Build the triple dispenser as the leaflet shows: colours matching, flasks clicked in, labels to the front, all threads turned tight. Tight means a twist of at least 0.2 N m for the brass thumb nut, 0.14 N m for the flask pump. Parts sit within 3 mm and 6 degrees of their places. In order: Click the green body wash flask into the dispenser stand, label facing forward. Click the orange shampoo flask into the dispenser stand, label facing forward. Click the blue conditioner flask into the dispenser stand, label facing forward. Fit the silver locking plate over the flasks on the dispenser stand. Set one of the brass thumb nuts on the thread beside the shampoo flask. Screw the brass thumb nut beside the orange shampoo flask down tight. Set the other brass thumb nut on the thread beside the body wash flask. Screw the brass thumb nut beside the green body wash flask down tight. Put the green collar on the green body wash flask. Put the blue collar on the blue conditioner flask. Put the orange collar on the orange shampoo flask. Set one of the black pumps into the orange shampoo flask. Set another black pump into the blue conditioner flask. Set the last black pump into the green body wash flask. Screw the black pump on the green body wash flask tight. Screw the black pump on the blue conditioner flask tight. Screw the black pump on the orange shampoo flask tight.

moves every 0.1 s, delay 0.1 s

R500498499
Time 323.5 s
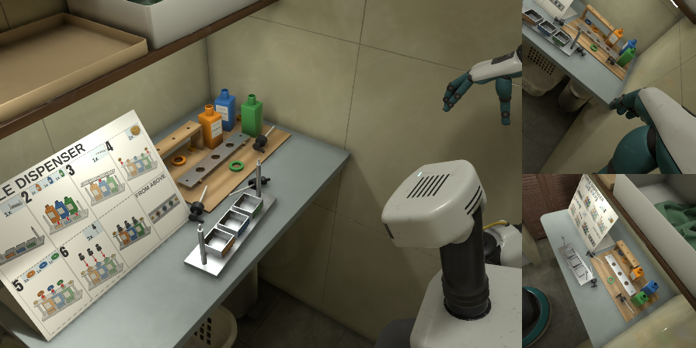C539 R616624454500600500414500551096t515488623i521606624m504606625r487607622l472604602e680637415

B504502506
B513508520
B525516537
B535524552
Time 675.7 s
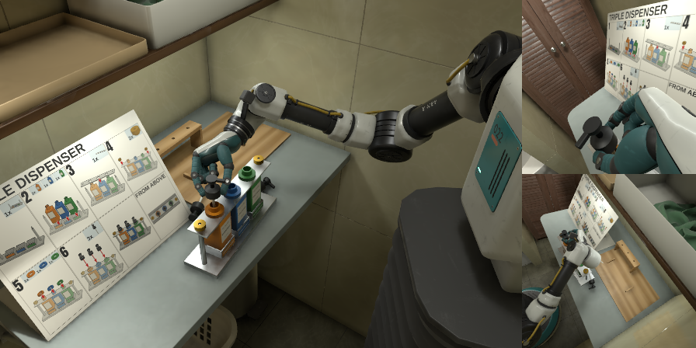C539 R477656428507550414400501492016t515525624i515566625m506545563r490542556l478542551e576642457

R501510499
hold
hold
hold
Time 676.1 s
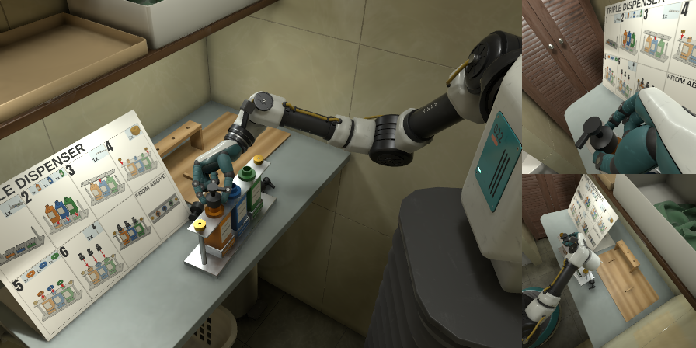C539 R477661428507550414400501492016t515525624i515566625m506545563r490542556l478542551e576643455

hold
R500499499
R500500499501500499500
R500500498
R500500498
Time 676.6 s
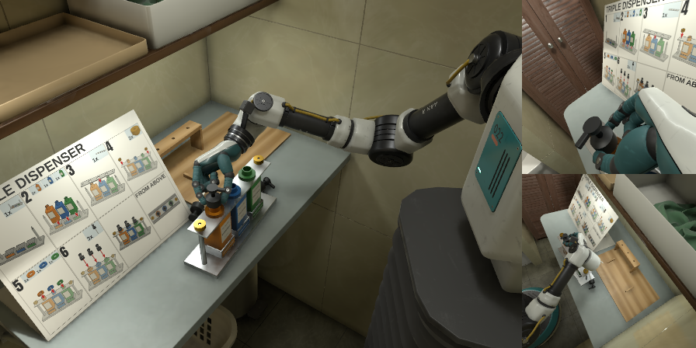C539 R477661428508551414400502492016t515525624i515566625m506545563r490542556l478542551e576643455

R501501499
R501502499
R501502499
R501502499
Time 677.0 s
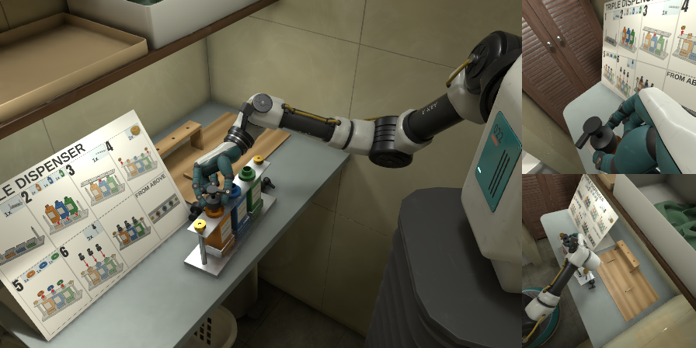C539 R477662428508551414400502492016t515525624i515566625m506545563r490542556l478542551e576643454

R501503499
R500498499t499514497r500501500
hold
hold
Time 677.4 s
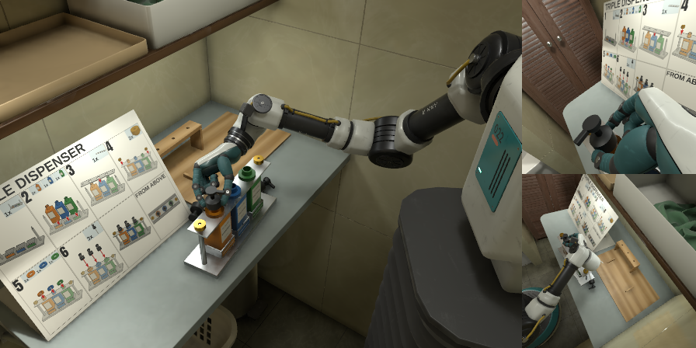C539 R477662428508551414400502492016t516525624i515566625m506545563r490543556l478542551e576643454

R501499499
hold
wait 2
R501497499
R501497499498500501500
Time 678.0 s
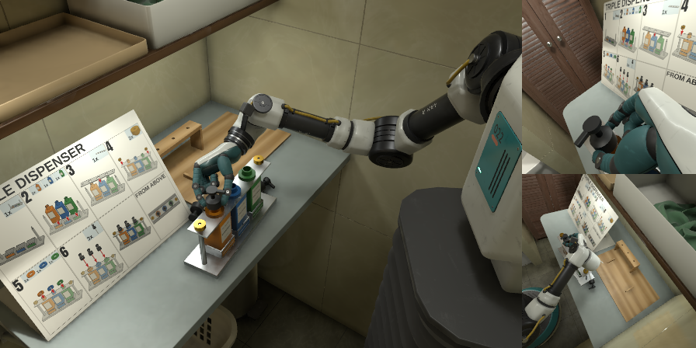C539 R477662428508551414400502492016t516525624i515566625m506545563r490543556l478542551e576643454

R501498500496500503500
hold
R501498499
hold
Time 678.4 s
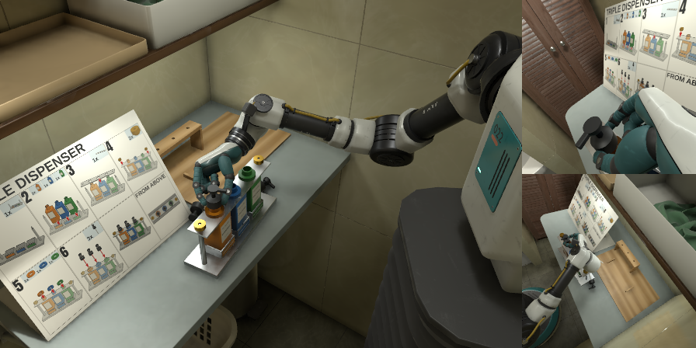C539 R477662428507548412400499492016t515525624i515566625m506545563r490543556l478542551e576643455

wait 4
R501498498
R501499498
R501500498
R501501499
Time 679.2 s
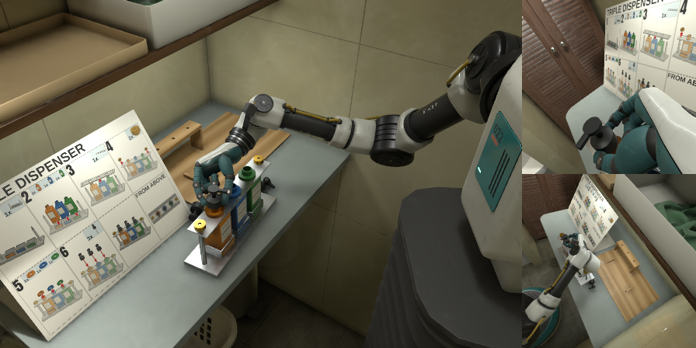C539 R477662428507548412400499492016t514525624i515566625m506545563r490543556l478542551e577643455

R501501499
R501502499
R501502499
R501502498
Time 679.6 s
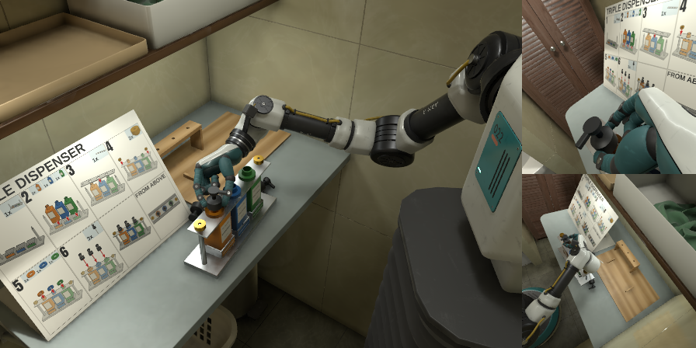C539 R477663428507548412400499492016t515525624i515567625m506545563r490543556l478542551e577643455

R501498498
hold
hold
hold
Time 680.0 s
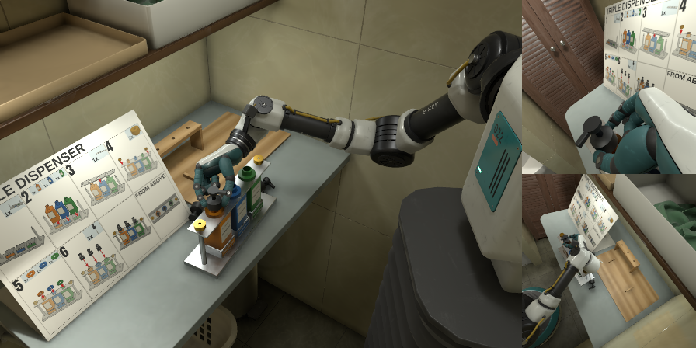C539 R477663428507548412400499492016t515525624i515567625m506545563r490543556l478542551e577643455

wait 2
Rt500509498i501491498
Rt500503500i500497500
Rt500499500i500501500
Rt500497500i500503500
Rt500495500i500505500m500500501
Rt500490500i500511500m500499505r500500503l500499501
Rt500493500i500508500m500500506r500499504l501498505
Rm500500506r500498507l500498504
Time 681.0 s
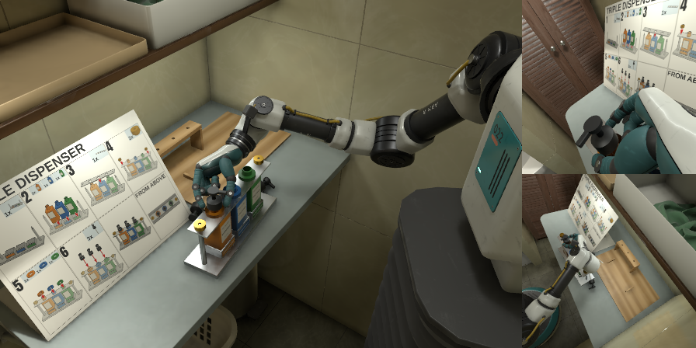C539 R477663428507548412400499492026t515519625i515574626m506544565r490543557l478542551e577643455

Rm500500506r500499504l501499506
Rr500500503
Rr500500502l501499504
Rm500500501l500500502
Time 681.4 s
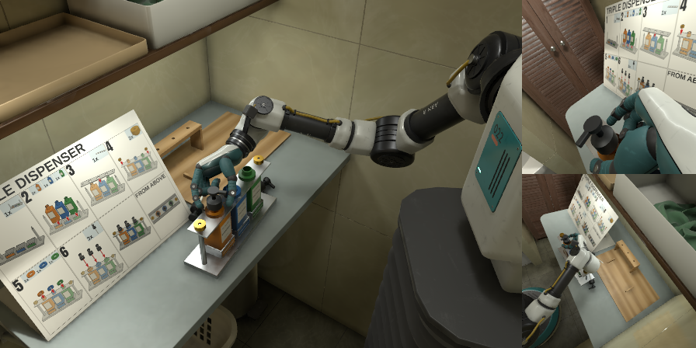C539 R477663428507548412400499492032t515515625i515579626m506544573r490542563l479540558e577643455

R500498500r500499501l500500501
R500495505r500499501
R500491512501501499500r500499501
R500487521502503497500
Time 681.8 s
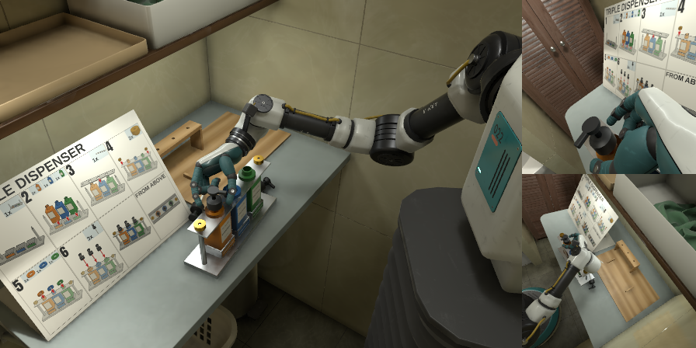C539 R477662429507548413400499492032t515515625i515579626m506544574r490541565l479539559e577643455

R503485530505504495500r500500501
R511487540510505491500
R519492547514504488500
R525497550516503487500
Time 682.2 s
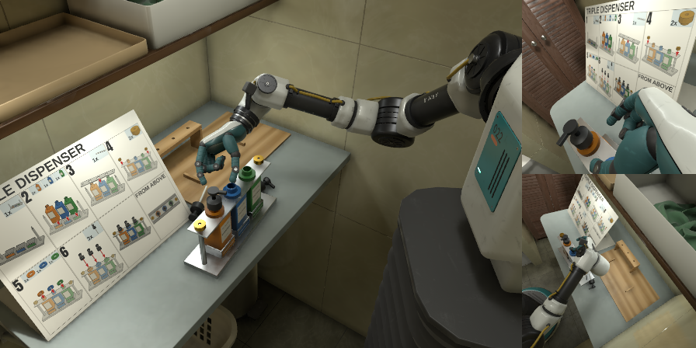C539 R480658444507556417400509499032t515515625i515579626m506544574r490540566l479539559e579637464

R528500552517503487500
R529503550518503486500
R529507549518505486500
R528515546517509487500
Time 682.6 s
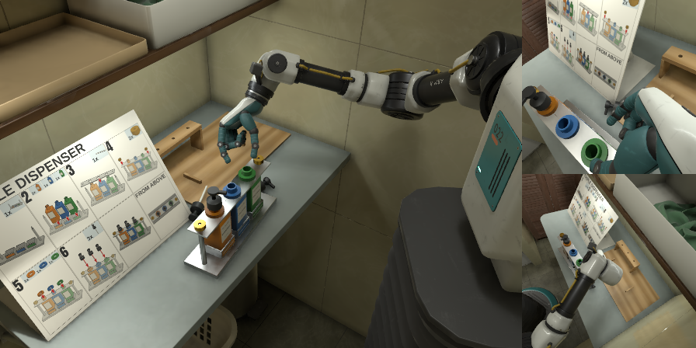C539 R492659466516572433404528508032t515515625i515579626m506544574r490540566l479539559e585626475

R525526541516513490500
R520539529513518495500
R515547518510521500500
R511545508506521505500
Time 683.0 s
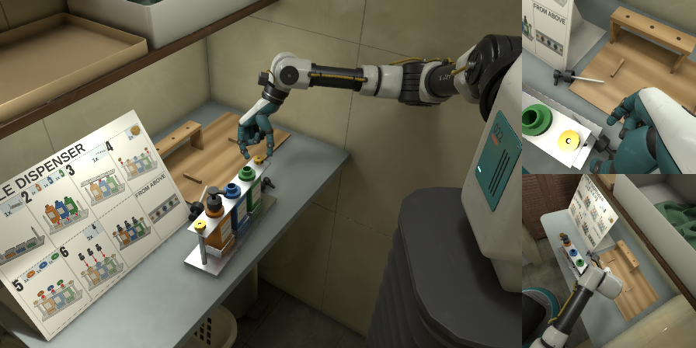C539 R501673483512583445413535535032t515515625i515579626m506544574r490540566l479539559e594621479

R508536502503519508500
R505523499501515508500
R503514498500511507500
R501509497500508507500
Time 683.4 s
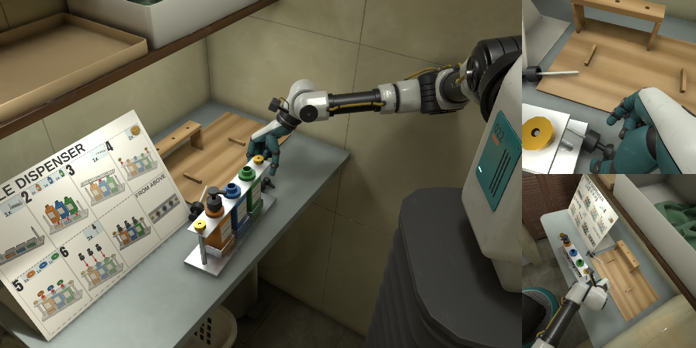C539 R504686484493585448421527555032t515515625i515579626m506544574r490540566l479539559e605625477

R501506497499506506500
R500504497499506505500
R500503497498505505500
R500502497498505505500
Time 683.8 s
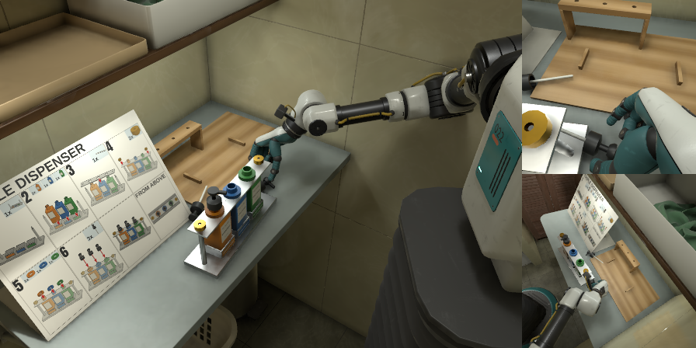C539 R503689484479583449425520563032t515515625i515579626m506544574r490540566l479539559e610626475

R501501497498504505500
R501500497499503503500
hold
hold
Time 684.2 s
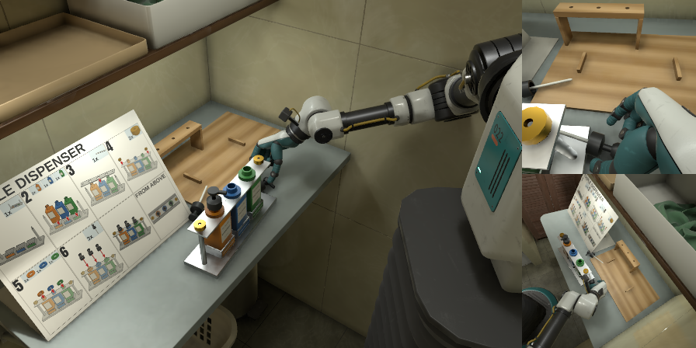C539 R503690483472580448428518567032t515515625i515579626m506544574r490540566l479539559e612627474

R500499499
R500501498500499500500
R499502497
R498504495500498500500
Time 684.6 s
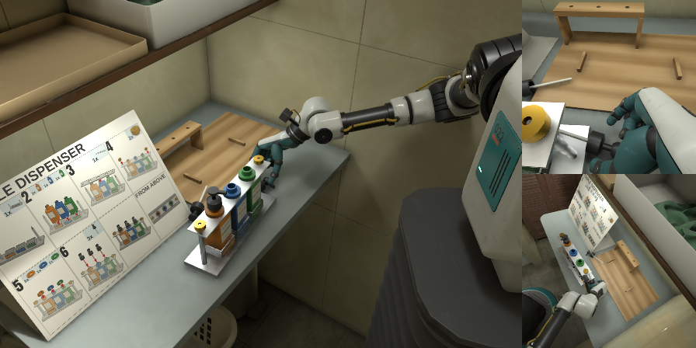C539 R504691483472580448427518566032t515515625i515579626m506544574r490540566l479539559e612628473

R497506494
R497507494
R497507493
R497505494
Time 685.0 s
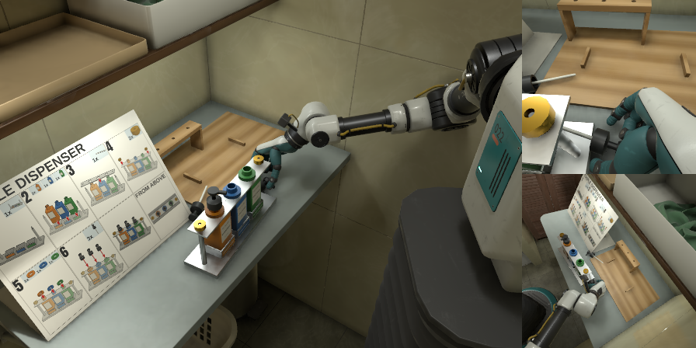C539 R503694481473580447426518565032t515515625i515579626m506544574r490540566l479539559e611632471

R498503496
R499501498
hold
hold
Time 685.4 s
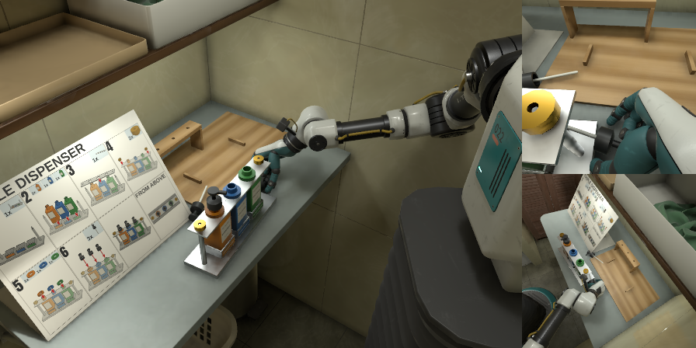C539 R502696480473580447426518565032t515515625i515579626m506544574r490540566l479539559e610634468

hold
Rt500505500i500495500
hold
Rt500505500i500494500
Rt500505500i500494500
Rt500504500i500494500
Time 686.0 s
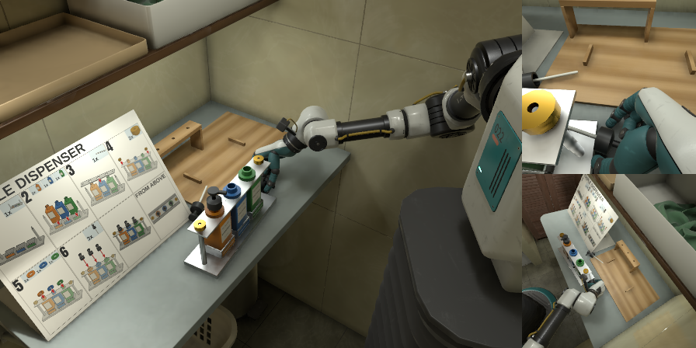C539 R502696480473580447426518565025t515519625i515574626m506544574r490540566l479539559e610635468

Rt500505500i500494500
Rt500505500i500494500
Rt500501500i500498500
Rt500505499i501493498r500500499
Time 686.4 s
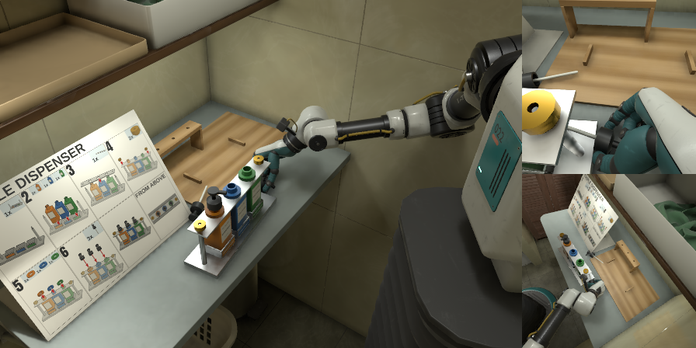C539 R502696480473580447426518565018t515524625i515568626m506544574r490540566l479539559e610634468

Rt501510498i502489497m500500497r500500497l500500497
Rt501514496i502486496
Rm500500497r500500497l501500497
Rt501514497i502486496m500500497r500500497l501501498
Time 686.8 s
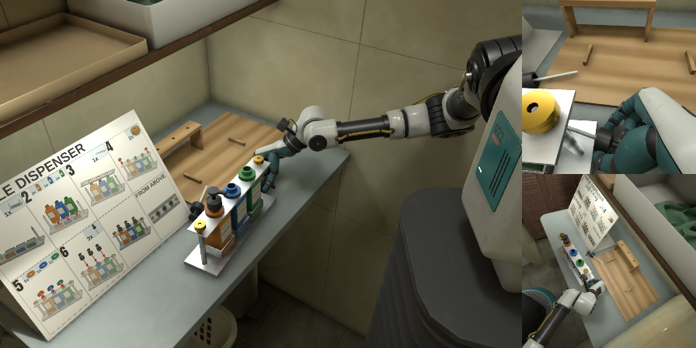C539 R502696480473580447426518565016t515525625i516567626m506544571r490540564l479539557e610634468

Rm500500497r500500497l501501498
Rm500500497r500500497l500500498
Rm500500497r500500497l500500498
hold
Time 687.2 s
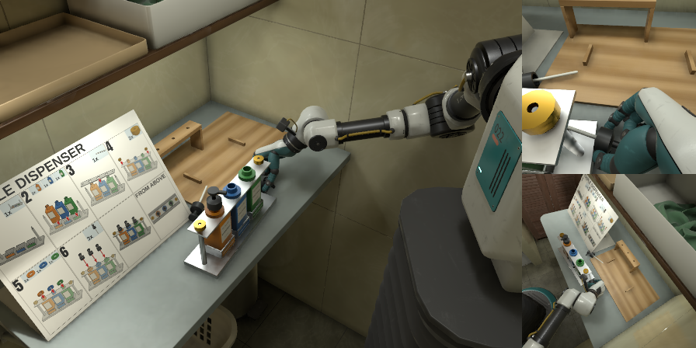C539 R502696480473580447426518565016t515525624i516567626m506544568r490540560l479540554e610635468

R499496501m500500497r500501498l500501498
R498491505
R496487508502497501500
R493485508504494501500i501486496m500501498r499501499l500501499
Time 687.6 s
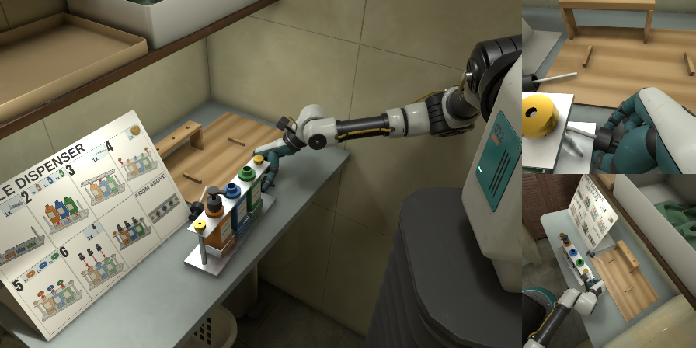C539 R501694481473580447426518565016t515525624i516567626m507544564r491541557l479541552e610633469

R490485507506489501500
R487484506508484501500
R485482505510481502500r500501499
R483480505512478503500
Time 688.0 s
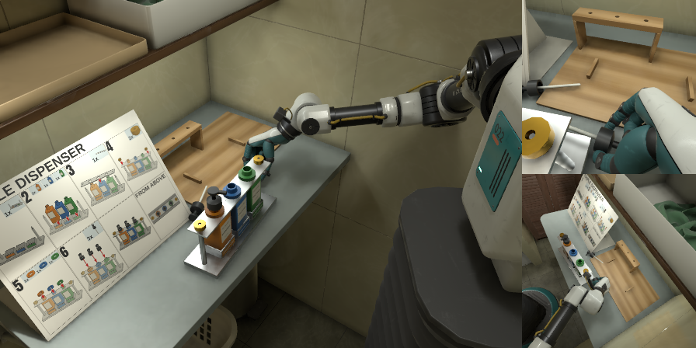C539 R498689484479584450417511554016t515525625i515567625m507545562r490542557l478542551e605630473

R482478505513475505500
R481478504512474506500
R482477502512474507500
R482476500512473508500
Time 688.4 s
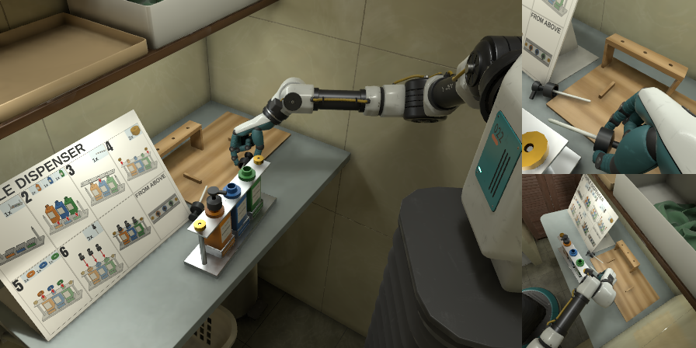C539 R491681487489591460403499524016t515525625i515567625m507545562r490542556l478542551e595629474

R484475499511474509500
R485475498510474510500
R487474497510474511500
R488473495509474513500
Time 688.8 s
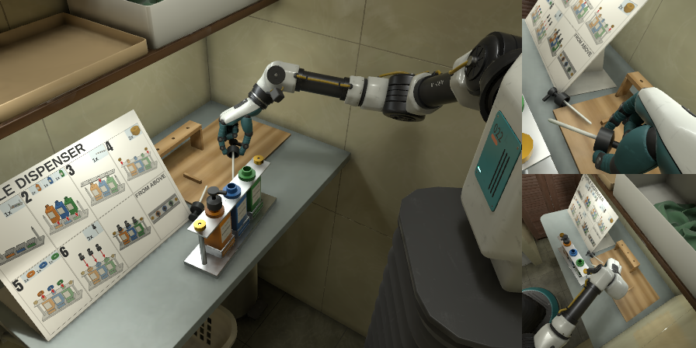C539 R484672488491595471402486485016t515525625i515567625m507545562r490542556l478542551e585627474

R489473492508474513500
R491473490507474514500
R494471487507474514500
R497471484506474515500
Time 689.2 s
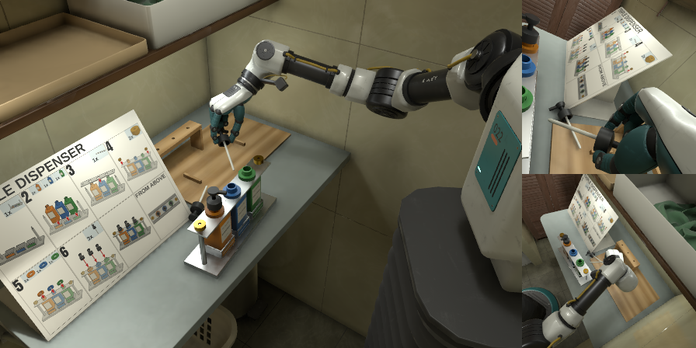C539 R478661486482596478419473448016t515525625i515567625m507545562r490542556l478542551e576624474

R500472481504474515500
R503473479503475515500
R506475476504476516500
R508477473504476517500
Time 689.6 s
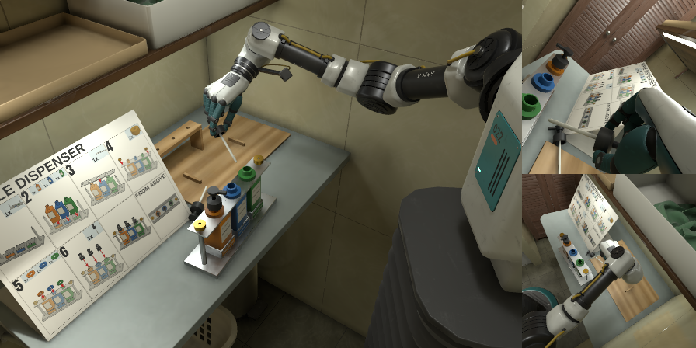C539 R477651480471593476447464423016t515525625i515567625m507545562r490542556l478542551e571620475

R510480471505477519500
R511483469505479520500
R512487468506480521500
R512490468507481522500
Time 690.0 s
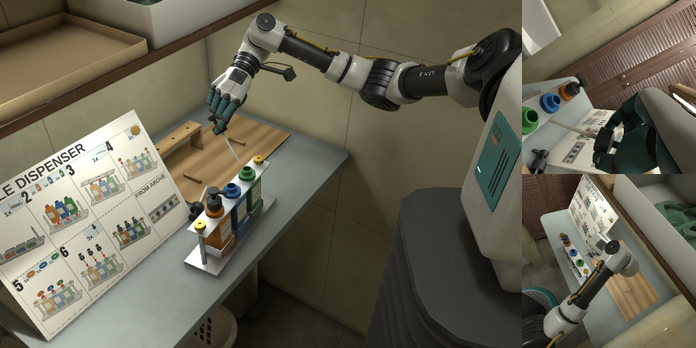C539 R479642469457585471486462409016t515525625i515567625m507545562r490542556l478542551e574620476

R512492469507483522500
R512494470507485521500
R511497473507488520500t500514496
R509499477506490518500
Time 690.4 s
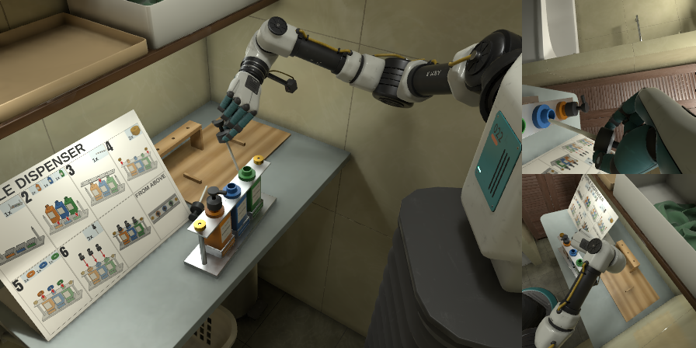C539 R484638454438570466524475406016t515525625i515567625m507545562r490542556l478542551e582619479

R507500482505492514500
R505500486504494511500
R504501488504495510500
R503501490503496508500
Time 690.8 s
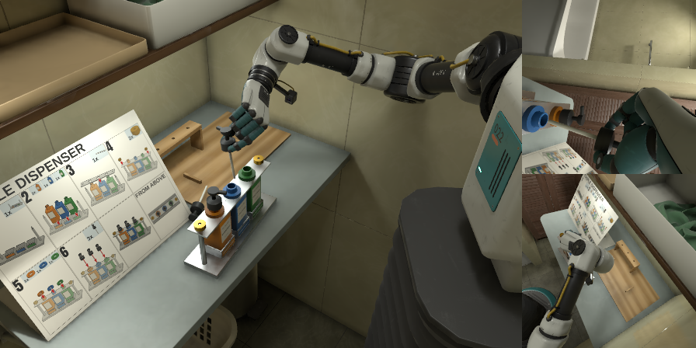C539 R486638446428559463539490408016t515525624i515567625m507545562r490542556l478542551e587619480

R503501492503497507500
R503501494503498507500
R502501495502499505500
R501499497501499502500
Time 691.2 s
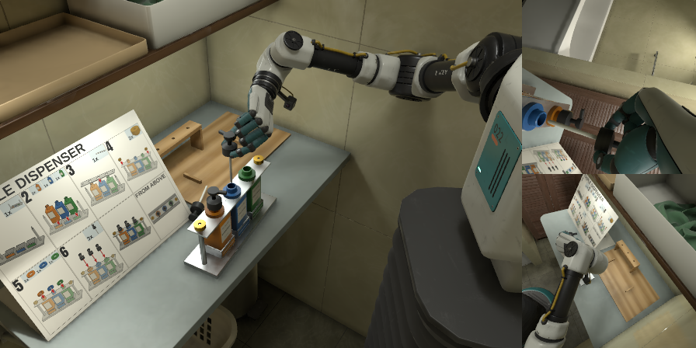C539 R487639443423552462544499410016t515525624i515567625m507545562r490542556l478542551e590618481

hold
hold
hold
hold
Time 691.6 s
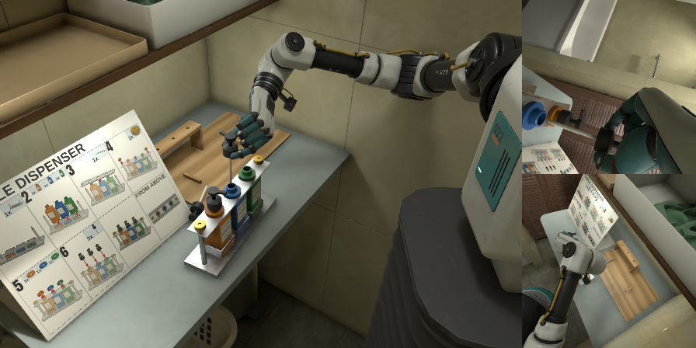C539 R488639443423551462544501410016t515525624i515567625m507545562r490542556l478542551e590618481

R499501498500500499500
R498504497500500498500
R498508498
R499512499
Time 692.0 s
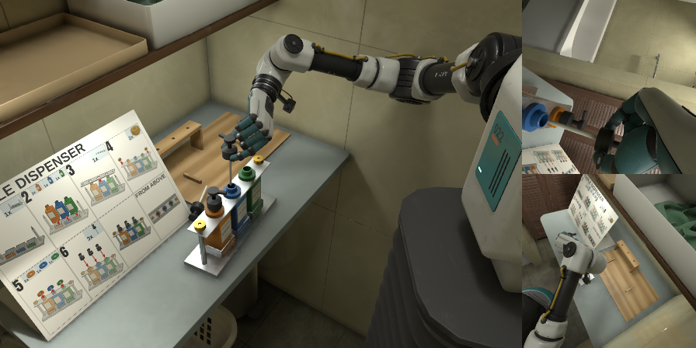C539 R487641442424552462544500410016t515525624i515567625m507545562r490542556l478542551e589620480

R501517499
R501521499
R500523499
R500523498
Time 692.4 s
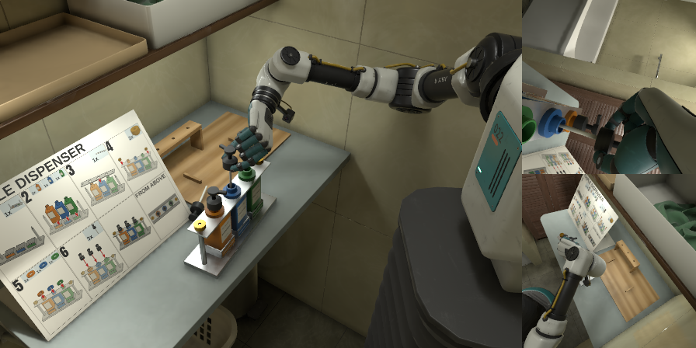C539 R487649442424552462545500410016t515525624i515567625m507545562r490542556l478542551e589624477

R500521498
R501518499
R501514499
R500510499
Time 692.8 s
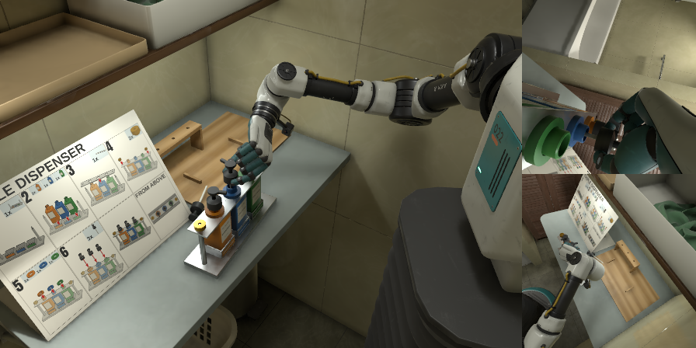C539 R487658442424552462545500410016t515525624i515567625m507545562r490542556l478542551e589629473

R500505499500501499500
hold
hold
hold
hold
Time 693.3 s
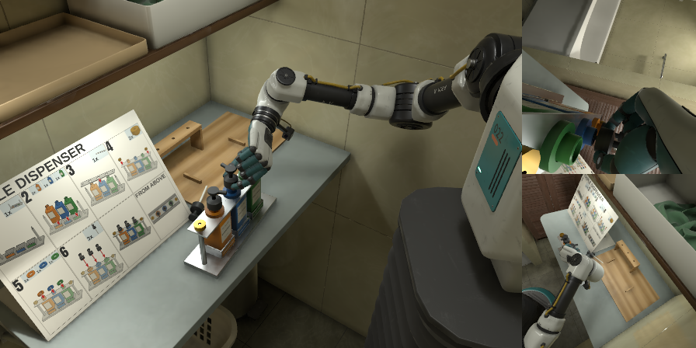C539 R487660442424553462544499410016t515525624i515567625m507545562r490542556l478542551e589631472

R500499499501500501500
R500499499501500502500
hold
R500499499500500501500
R500500499
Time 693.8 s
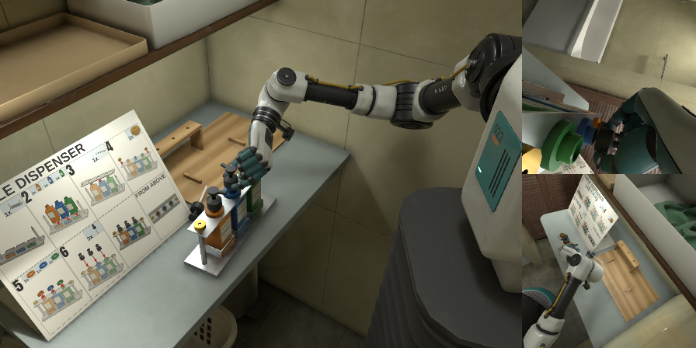C539 R487660442423552463544501410016t515525624i515567625m507545562r490542556l478542551e590631472

R500501499
R500501499
R500502499
R500502499
